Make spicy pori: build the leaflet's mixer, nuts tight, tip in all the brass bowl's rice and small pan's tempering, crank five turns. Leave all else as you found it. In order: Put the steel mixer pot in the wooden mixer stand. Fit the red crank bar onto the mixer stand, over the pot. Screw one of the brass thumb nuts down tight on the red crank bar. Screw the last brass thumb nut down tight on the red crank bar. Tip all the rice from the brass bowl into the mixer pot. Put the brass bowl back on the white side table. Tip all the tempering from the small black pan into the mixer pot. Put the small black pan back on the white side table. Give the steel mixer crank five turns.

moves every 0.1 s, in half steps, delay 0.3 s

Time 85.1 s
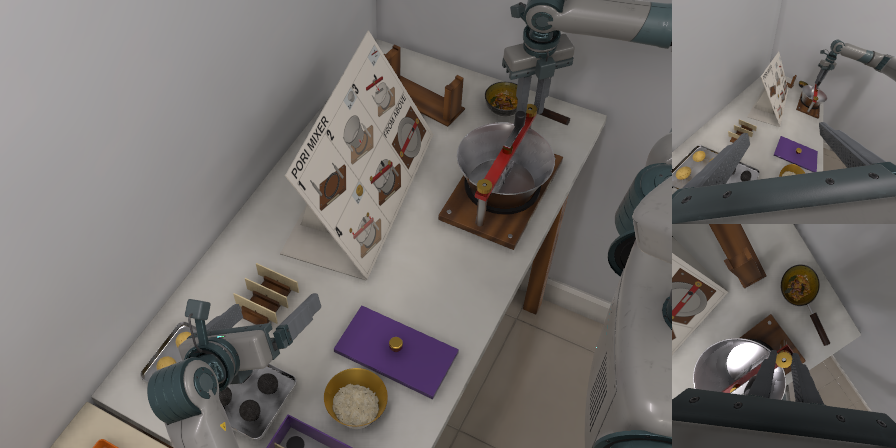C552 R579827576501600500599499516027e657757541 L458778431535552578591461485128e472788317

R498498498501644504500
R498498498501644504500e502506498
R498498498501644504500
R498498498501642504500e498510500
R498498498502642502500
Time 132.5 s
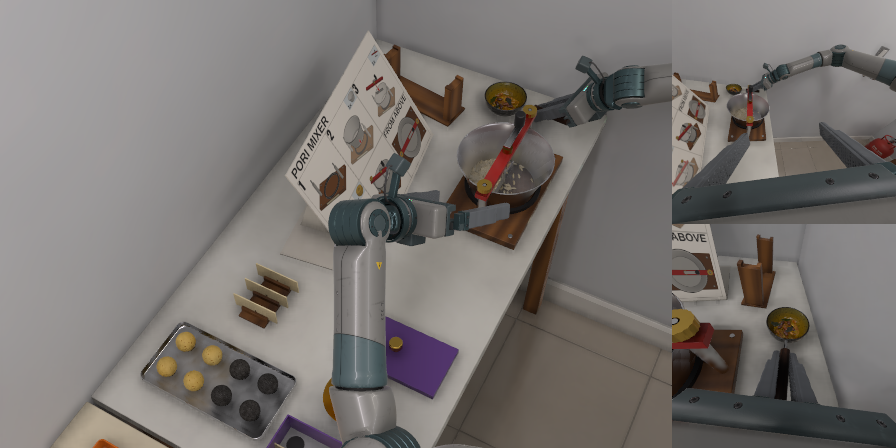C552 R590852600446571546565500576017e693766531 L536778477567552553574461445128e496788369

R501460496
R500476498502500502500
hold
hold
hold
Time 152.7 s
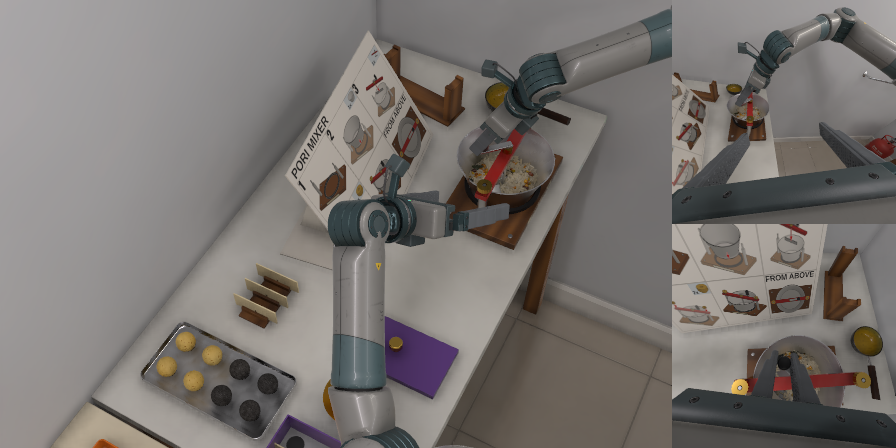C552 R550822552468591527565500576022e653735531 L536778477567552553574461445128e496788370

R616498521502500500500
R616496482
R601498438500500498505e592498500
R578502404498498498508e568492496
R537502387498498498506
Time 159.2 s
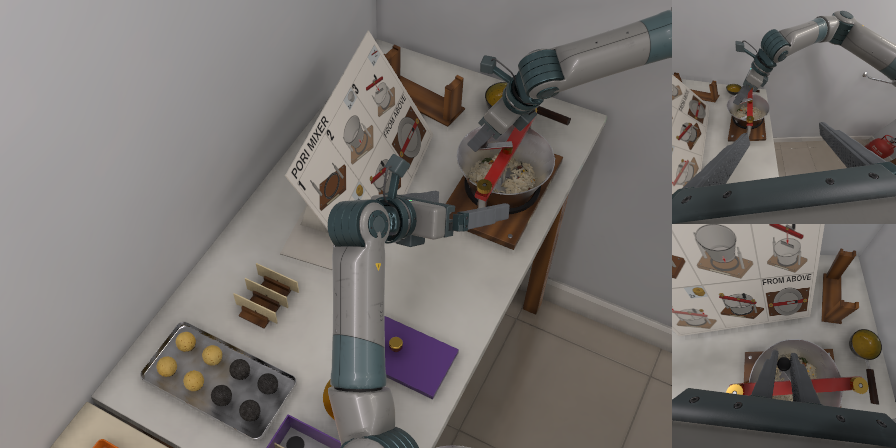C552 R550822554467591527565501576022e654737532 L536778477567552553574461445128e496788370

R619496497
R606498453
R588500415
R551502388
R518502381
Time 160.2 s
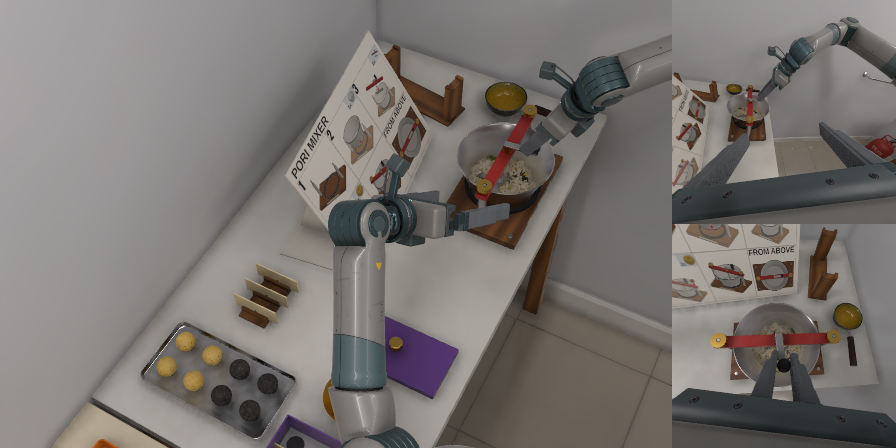C552 R574822546467590529565500576022e679738533 L536778477567552553574461445128e495788370

R394500547
R423502582
R457502603e462514496
R499502610
R538502608
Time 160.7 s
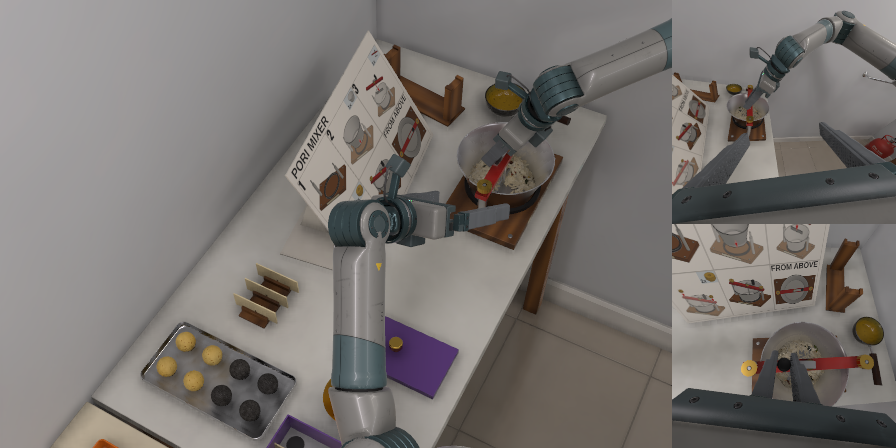C552 R554822543468591528565500576022e658737532 L536778477567552553574461445128e496788370

R577500588
R603498561
R612496522
R604496492e591500503
R582498471e566494500
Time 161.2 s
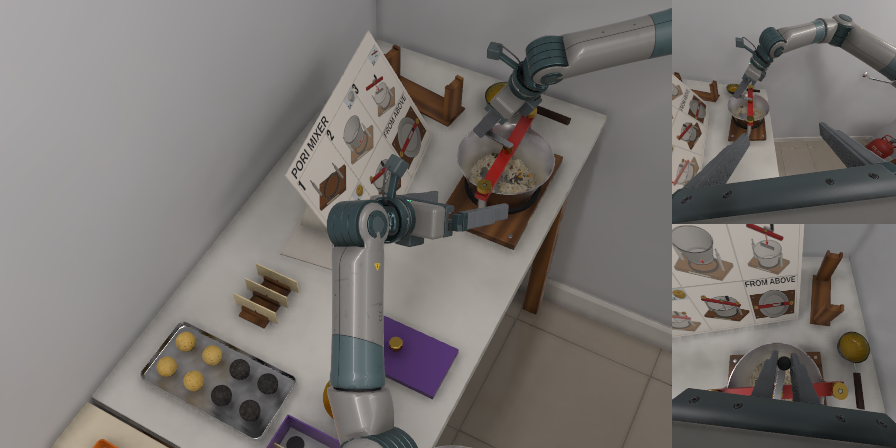C552 R555823563467590527565500576022e658739533 L536778477567552553574461445128e495788370

R558500461
R532502468
hold
R511502488
hold
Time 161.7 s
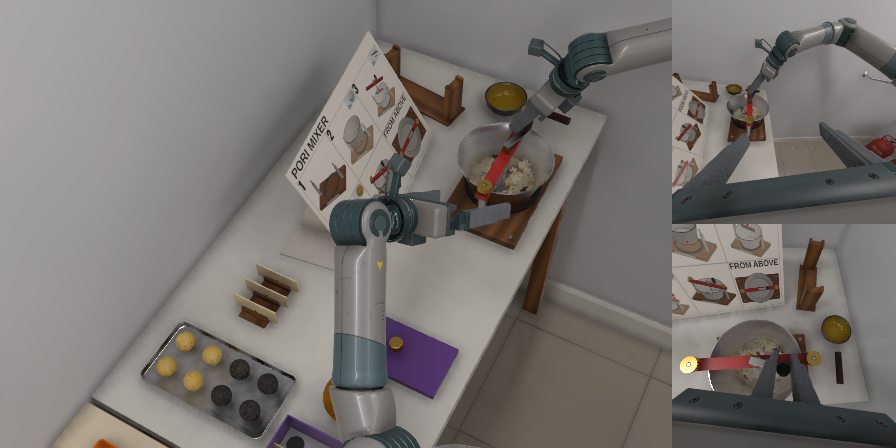C552 R572822563466590529565500576022e676739533 L536778477567552553574461445128e495788370

hold
hold
hold
hold
hold
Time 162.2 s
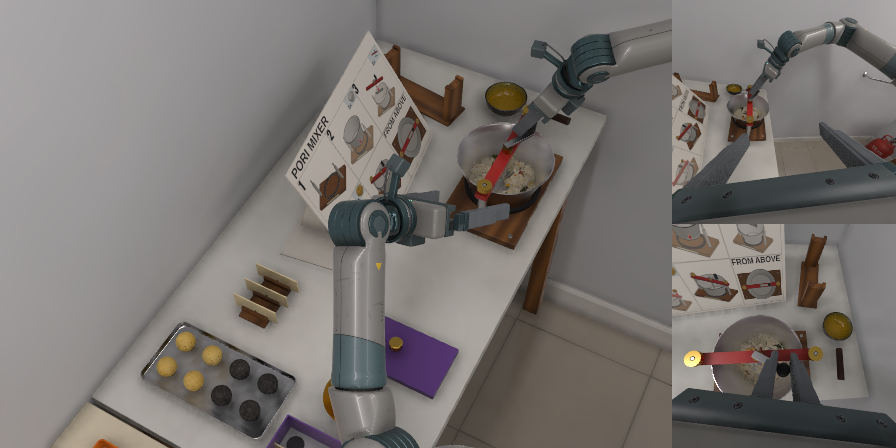C552 R573822561467590528565500576022e677739533 L536778477567552553574461445128e495788370

R504502499500502500528
hold
hold
R501500494500498498500
R504486491
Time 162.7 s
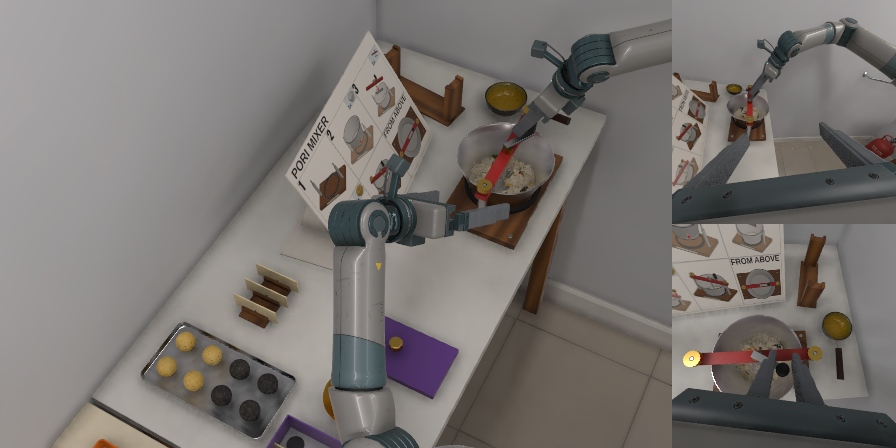C552 R574822562467590528565500576043e677739533 L536778477567552553574461445128e495788370

R509470486
R519438480
R528412473
R533392470
R535384469e537456488
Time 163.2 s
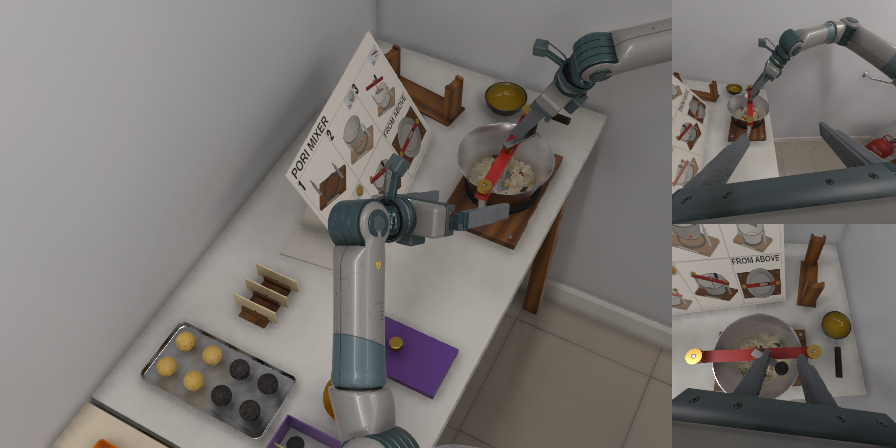C552 R574820561468591527565500576050e678738533 L536778477567552553574461445128e496788370

R533384468e534456487
R531390470e532458486
R526410475e523468489
R521432480
R511460486
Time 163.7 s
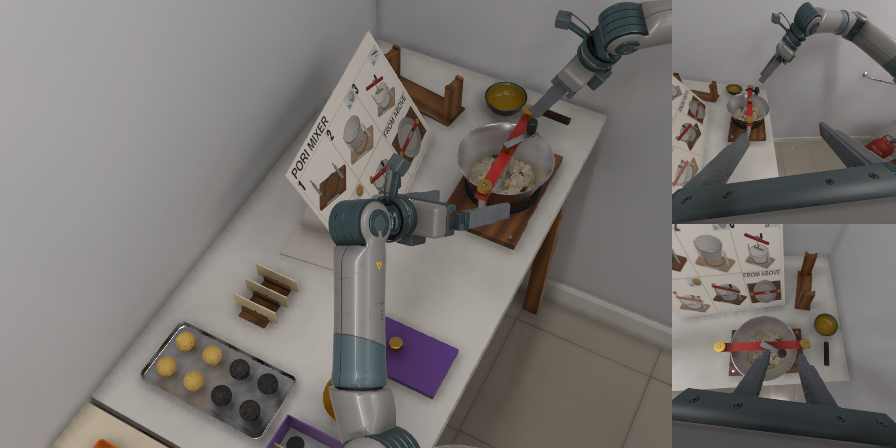C552 R581799555467590528565500576050e687731531 L536778477567552553574461445128e496788370

R506480493
hold
hold
hold
hold
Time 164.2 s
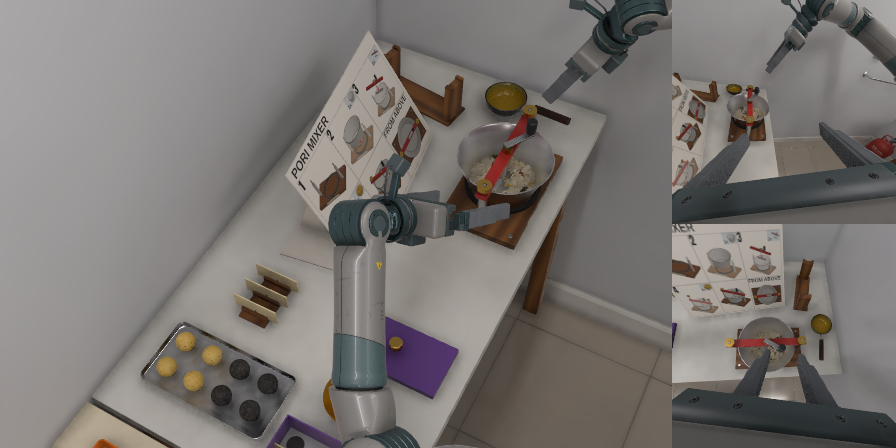C552 R584788553468591528565500576050e691726529 L536778477567552553574461445128e495788370

hold
hold
hold
hold
hold
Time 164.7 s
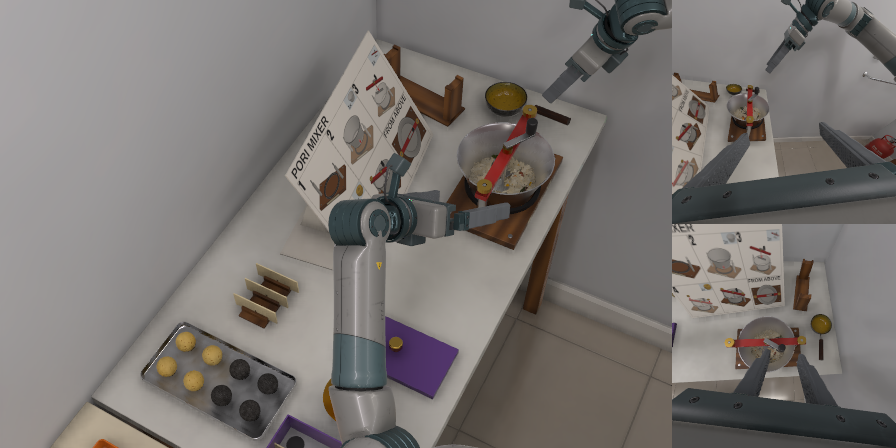C552 R584788553468591528565500576050e691726529 L536778477567552553574461445128e495788370

hold
hold
hold
hold
hold
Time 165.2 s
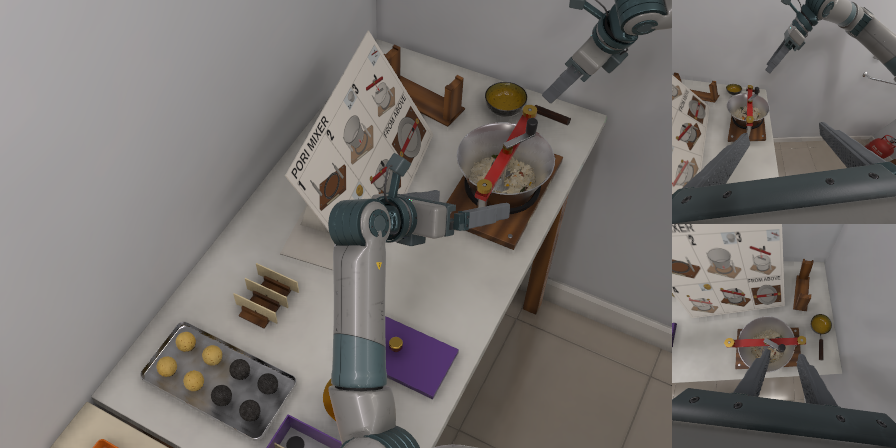C552 R584788553468591528565500576050e691726529 L536778477567552553574461445128e495788370

done
